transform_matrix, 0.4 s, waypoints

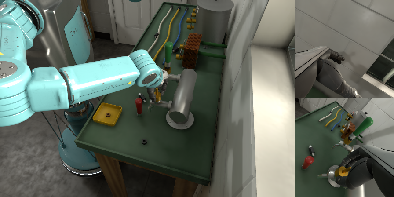R 457 -265 197, 0 -1 -100, 49 87 -1, 21, tips 15 29 124, 24 65 125, 6 65 125. L 486 -3 551, 36 -86 -35, -92 -38 -1, 96, tips 15 12 123, 21 -106 124, 4 -106 125. Base. Camera 453 -746 704, -4 68 -74, 100 4 -2
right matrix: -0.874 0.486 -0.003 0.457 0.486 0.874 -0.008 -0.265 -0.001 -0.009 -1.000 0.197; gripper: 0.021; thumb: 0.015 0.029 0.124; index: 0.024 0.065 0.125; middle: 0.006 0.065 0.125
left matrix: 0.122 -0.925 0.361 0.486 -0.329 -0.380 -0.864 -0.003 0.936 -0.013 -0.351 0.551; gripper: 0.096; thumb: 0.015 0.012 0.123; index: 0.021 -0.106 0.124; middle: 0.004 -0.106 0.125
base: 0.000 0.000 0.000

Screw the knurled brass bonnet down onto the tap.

right matrix: -0.451 0.893 -0.008 0.457 0.893 0.451 -0.006 -0.264 -0.002 -0.010 -1.000 0.197; gripper: 0.007; thumb: 0.016 0.045 0.119; index: 0.022 0.058 0.124; middle: 0.006 0.057 0.123
left matrix: 0.123 -0.924 0.361 0.486 -0.329 -0.381 -0.864 -0.003 0.936 -0.013 -0.351 0.551
